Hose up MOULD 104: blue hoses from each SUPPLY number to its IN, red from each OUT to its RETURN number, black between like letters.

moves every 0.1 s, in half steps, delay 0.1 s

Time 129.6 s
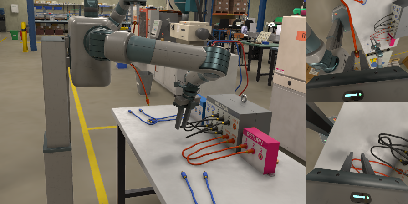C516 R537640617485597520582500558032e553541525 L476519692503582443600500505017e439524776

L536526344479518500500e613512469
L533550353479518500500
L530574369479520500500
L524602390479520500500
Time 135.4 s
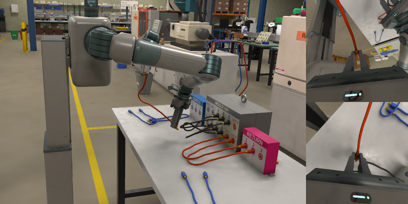C516 R535647652481597515559499581017e557547562 L493581647492567426599500489017e459568764

R556382410488470484500 L593574494539440501500
R559388405488470484500e502402436 L604580495543434504500
R565402398491468483500e496410428 L608582494543430509500
R570418391491468483500e491424416 L611578491540428512500
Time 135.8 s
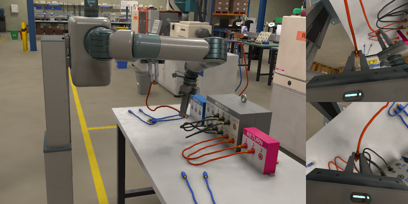C516 R545628636489599506543499590017e558529551 L508594647512582444597501523017e472568756

R575440380493468481500e486446406 L615570484528426510500
R579460375493468481500e482464399 L619558473515426505500
R582480370493468481500e477478393 L620546462504426499500
R582490370494468479500e473486394 L619532452498426493500
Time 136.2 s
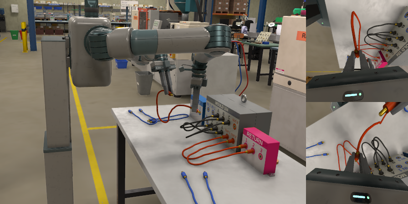C516 R558618616500600501525499597017e555521533 L529606644527590465578501562017e488573742

R582494370496470480500e467492392 L619520443493426488500
R583496368497470480500e461500391 L619510435492428485500
R585498369497470480500e456502393 L618506433492428483500
R585500369499470481500e452508396 L618504433495428482500
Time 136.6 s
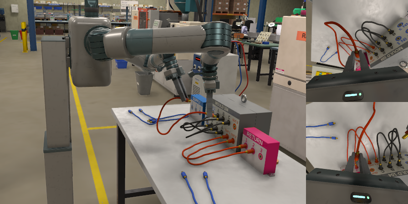C516 R573617594511599500507499600017e548520513 L550610634544587477545500589017e499580723

R585508375500468479500e448514399 L615514436496428484500e570494370
R585520381500468479500e450524408 L609524442500428487500e574458378
R583546402500466477500e460538430 L603540455500432492500e570434389
R578576425502468478500e474550455 L596558470501438496500e558436396
